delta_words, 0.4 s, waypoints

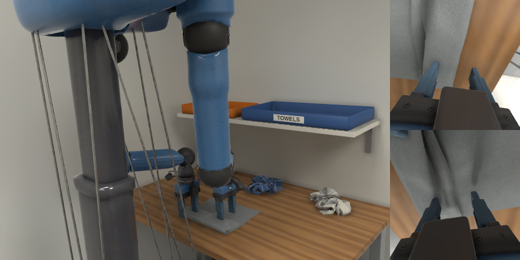R 89 588 1233, 0 100 0, 70 0 71, 60. L -57 590 1262, 0 100 0, -70 0 -71, 60. Camera 623, -1 20 98, 100 5 0

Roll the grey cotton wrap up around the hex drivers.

R left 9 near 8 L left 8 down 1 near 9
